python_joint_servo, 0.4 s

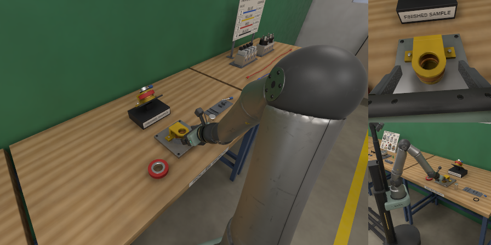R joints 39 15 23 137 107 33 -146, 518 -13 54, 69 40 -60, 49 -87 -1, 103. Torso joints 454. Base. Head -15 42. Camera 13 128 593, 72 -20 -67, -26 -96 0
arm.servo_j([0.682, 0.269, 0.408, 2.383, 1.869, 0.568, -2.555])
arm.gripper.move(0.103)
torso.move(0.454)
base.move(0.000, 0.000, 0.000)
head.move(-0.267, 0.732)

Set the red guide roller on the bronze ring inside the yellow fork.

arm.servo_j([0.707, 0.013, 0.415, 2.386, 1.475, 0.582, -2.028])
